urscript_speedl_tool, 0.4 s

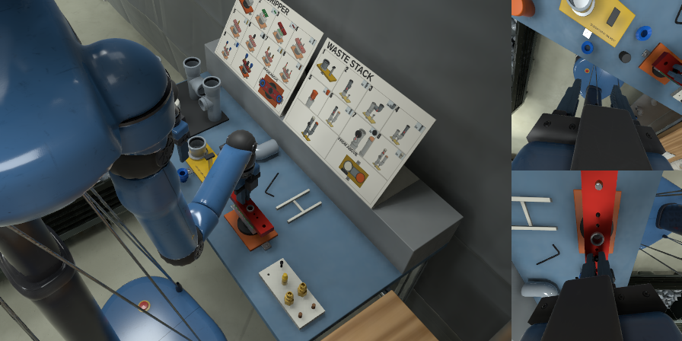R -39 1096 816, 0 100 0, -70 -1 -72, 9. L -234 1002 910, 0 100 0, 81 0 -59, 57. Base. Camera 1204, 0 77 64, 100 0 0

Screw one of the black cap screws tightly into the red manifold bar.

speedl(in_tool([0.001, -0.001, -0.002, 0.01, 0.00, 2.16]), a=5) # right
rq_move(255) # right
speedl(in_tool([0.000, 0.000, 0.000, 0.00, 0.00, 0.00]), a=5) # left
rq_move(102) # left
set_base([0.000, 0.000, 0.000])
